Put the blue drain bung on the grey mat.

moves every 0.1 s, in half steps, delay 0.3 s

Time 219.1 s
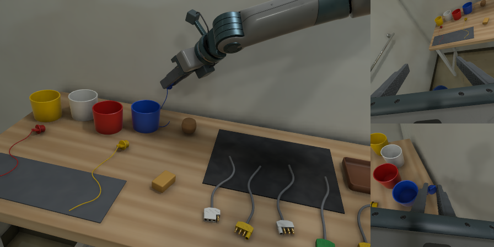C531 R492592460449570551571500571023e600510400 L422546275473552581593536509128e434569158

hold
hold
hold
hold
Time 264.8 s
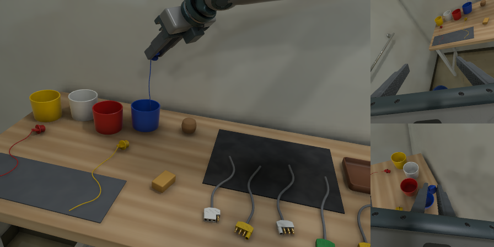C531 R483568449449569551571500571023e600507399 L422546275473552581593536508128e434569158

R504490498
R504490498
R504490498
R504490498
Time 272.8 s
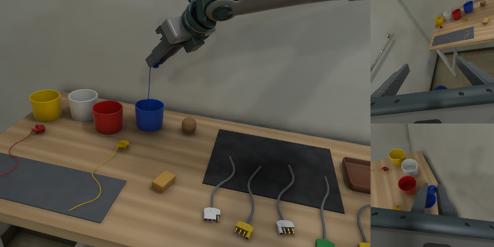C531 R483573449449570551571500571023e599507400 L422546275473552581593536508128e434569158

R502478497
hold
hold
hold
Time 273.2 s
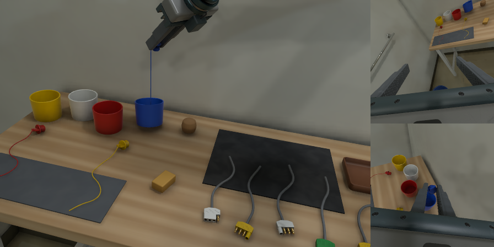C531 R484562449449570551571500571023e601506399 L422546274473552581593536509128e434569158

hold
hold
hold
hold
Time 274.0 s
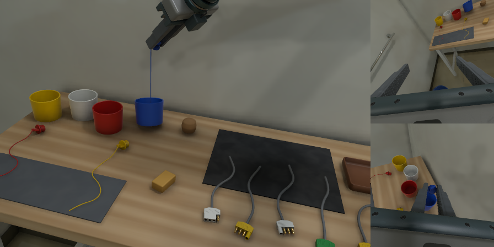C531 R484561449449570551571500571023e601506399 L422546275473552581593536508128e434569158

hold
hold
hold
hold
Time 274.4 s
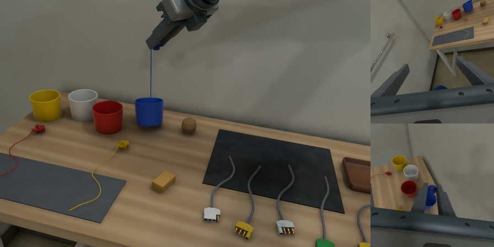C531 R484561449449570551571500571023e601506399 L422546275473552581593536508128e434569158

hold
hold
hold
hold
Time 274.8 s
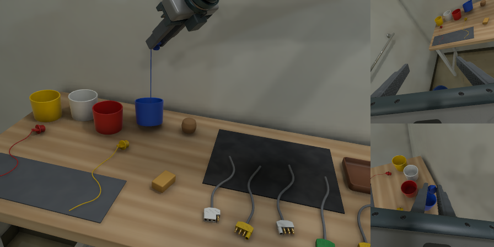C531 R484561449449570551571500571023e601506399 L422546275473552581593536508128e434569158

hold
hold
hold
hold
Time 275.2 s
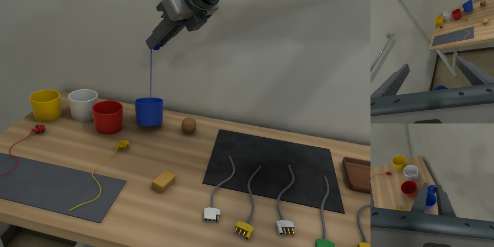C531 R484561449449570551571500571023e601506399 L422546275473552581593536508128e434569158

R501496498
hold
hold
hold
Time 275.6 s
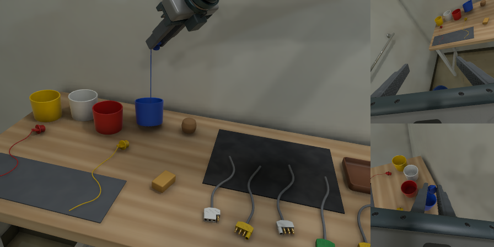C531 R484561449449570551571500571023e601506399 L422546275473552581593536508128e434569158

hold
hold
hold
hold
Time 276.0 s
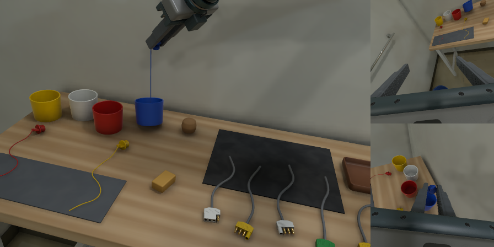C531 R483561449449570551571500571023e601506399 L422546275473552581593536508128e434569158

hold
hold
hold
hold
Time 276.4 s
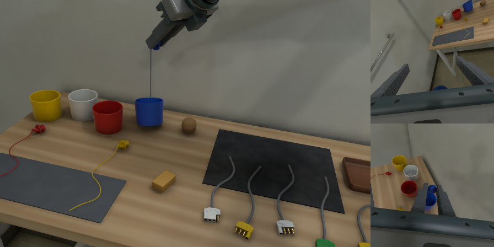C531 R484561449449570551571500571023e601506399 L422546275473552581593536508128e434569158

hold
hold
hold
hold
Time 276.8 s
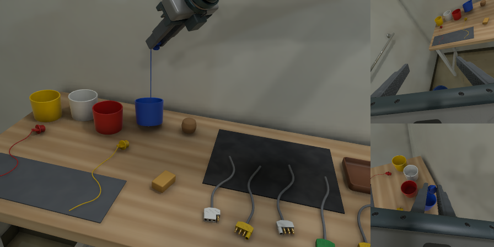C531 R484561449449570551571500571023e601506399 L422546275473552581593536508128e434569158

hold
hold
hold
hold
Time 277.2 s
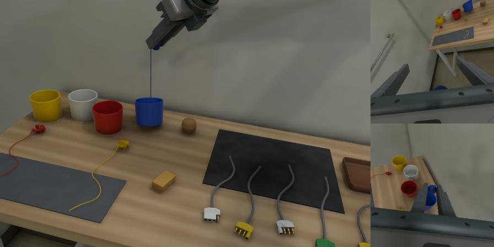C531 R484561449449570551571500571023e601506399 L422546275473552581593536508128e434569158

hold
hold
hold
hold
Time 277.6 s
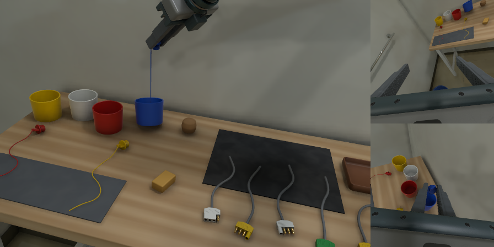C531 R484561449449570551571500571023e601506399 L422546275473552581593536508128e434569158

hold
hold
hold
hold
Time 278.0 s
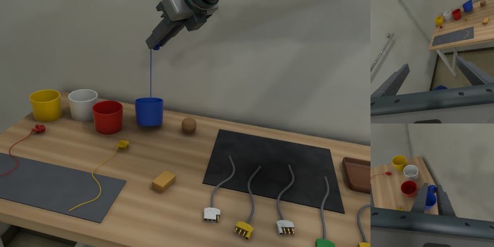C531 R484561449449570551571500571023e601506399 L422546275473552581593536508128e434569158

hold
hold
hold
hold
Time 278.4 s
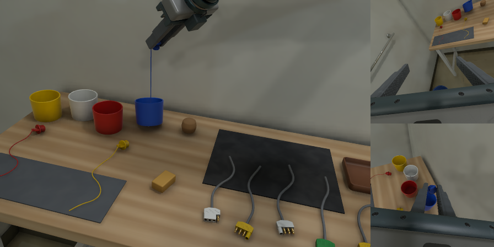C531 R483561449449570551571500571023e601506399 L422546275473552581593536508128e434569158

hold
hold
hold
hold
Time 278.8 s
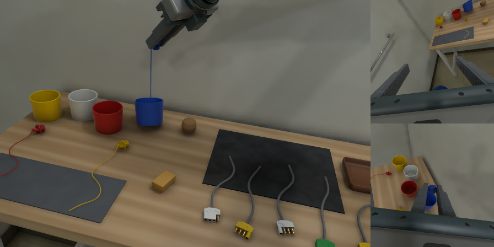C531 R484561449449570551571500571023e601506399 L422546275473552581593536508128e434569158

R501498496
R499502492
R498506486
R495508479
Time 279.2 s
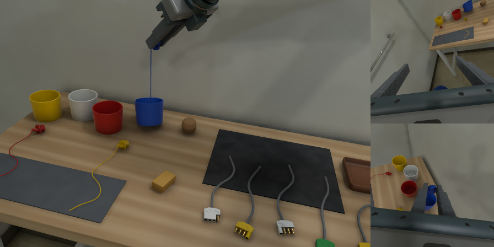C531 R484561449449570551571500571023e601506399 L422546275473552581593536508128e434569158

R496506475
R495504474
R496502475
R495502474
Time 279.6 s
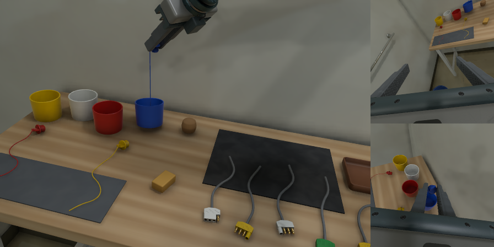C531 R483563447449569551571500571023e601506399 L422546275473552581593536508128e434569158

R495502474
R495500474
R496500475
R497498478
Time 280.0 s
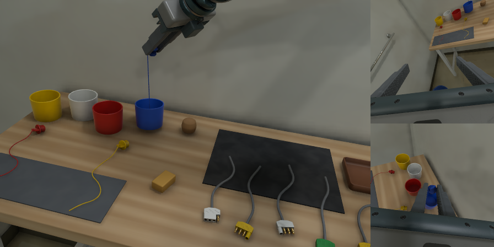C531 R482564443449569551571500571023e600506399 L422546275473552581593536508128e434569158

R497496480
R497496480
R498496483
R500498487
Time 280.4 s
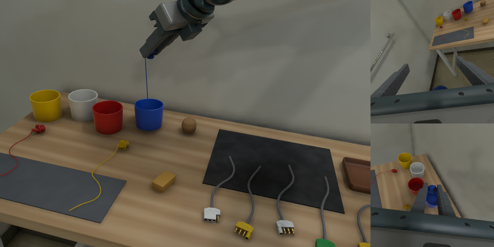C531 R481564440449569551571500571023e600507400 L422546275473552581593536508128e434569158

hold
hold
hold
hold
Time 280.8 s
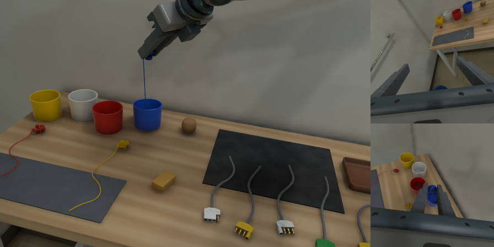C531 R480564438449569551571500571023e599507400 L422546275473552581593536508128e434569158

hold
hold
hold
hold
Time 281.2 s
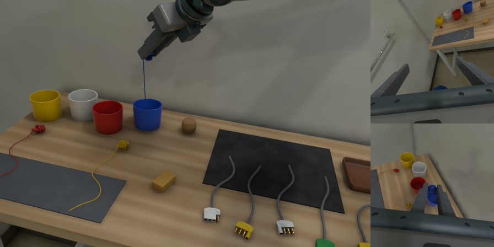C531 R480564438449570551571500571023e599507400 L422546275473552581593536508128e434569158

hold
hold
hold
hold
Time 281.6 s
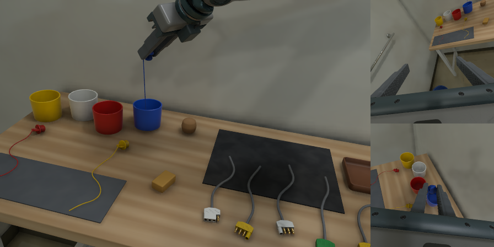C531 R480564438449570551571500571023e599507400 L422546275473552581593536508128e434569158

hold
hold
hold
hold
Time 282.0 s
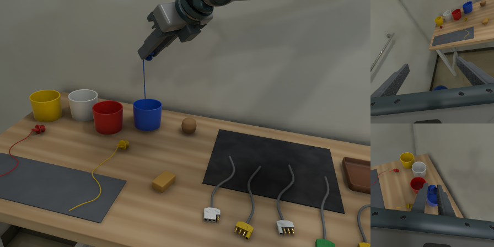C531 R480564438449570551571500571023e599507400 L422546275473552581593536508128e434569158

hold
hold
hold
hold
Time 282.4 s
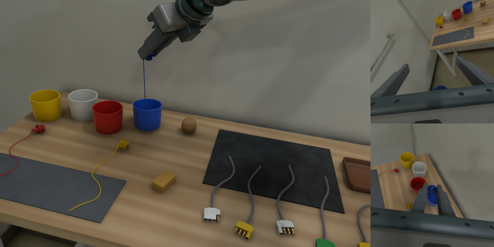C531 R480564438449570551571500571023e599507400 L422546275473552581593536508128e434569158

hold
hold
hold
hold
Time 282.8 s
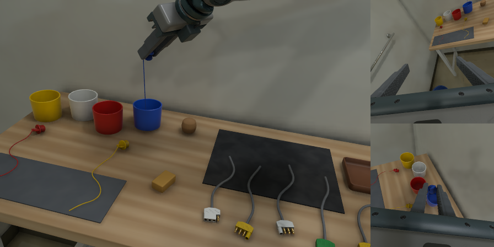C531 R480564438449570551571500571023e599507400 L422546275473552581593536508128e434569158

hold
hold
hold
hold
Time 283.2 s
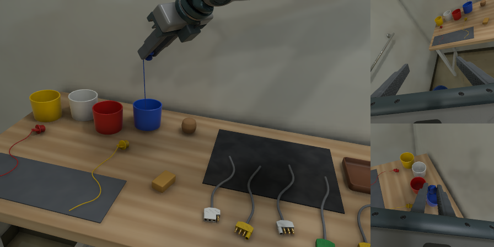C531 R480564438449570551571500571023e599507400 L422546275473552581593536508128e434569158

hold
hold
hold
hold
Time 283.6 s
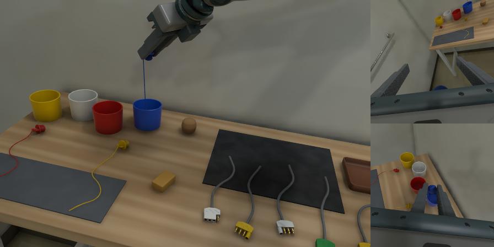C531 R480564438449570551571500571023e599507400 L422546275473552581593536508128e434569158

hold
hold
hold
hold
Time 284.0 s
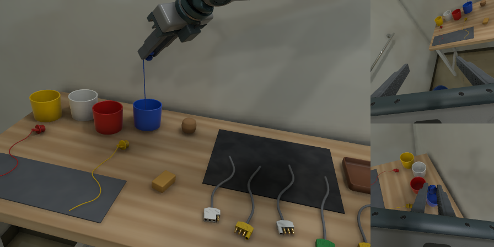C531 R480564438449570551571500571023e599507400 L422546275473552581593536508128e434569158

hold
hold
hold
hold
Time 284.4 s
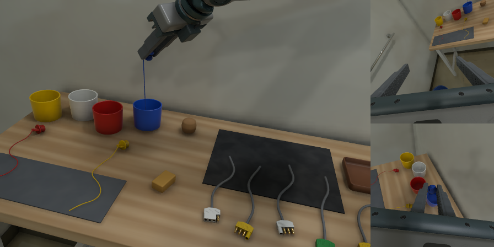C531 R480564438449570551571500571023e599507400 L422546275473552581593536508128e434569158

hold
hold
hold
hold
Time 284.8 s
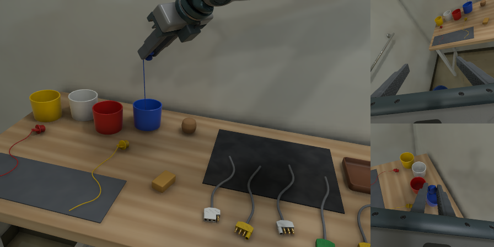C531 R480564438449570551571500571023e599507400 L422546275473552581593536508128e434569158

hold
hold
hold
hold
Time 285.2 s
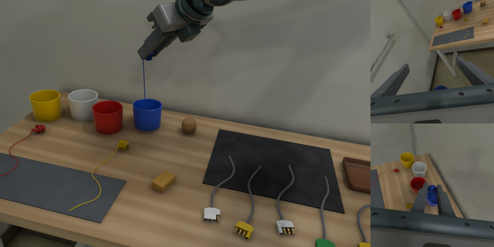C531 R480564438449570551571500571023e599507400 L422546275473552581593536508128e434569158

hold
hold
hold
hold
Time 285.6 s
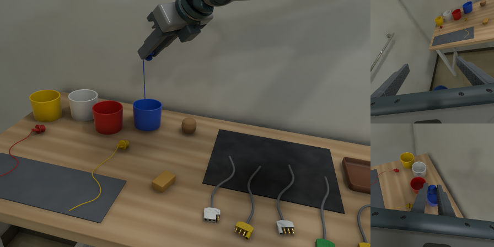C531 R480564438449570551571500571023e599507400 L422546275473552581593536508128e434569158

hold
hold
hold
hold
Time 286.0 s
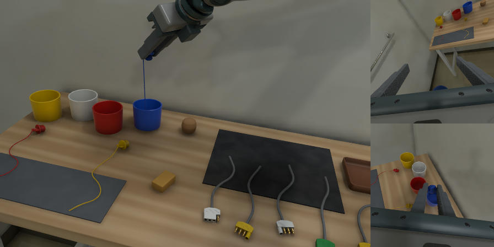C531 R480564438449570551571500571023e599507400 L422546275473552581593536508128e434569158

hold
hold
hold
hold
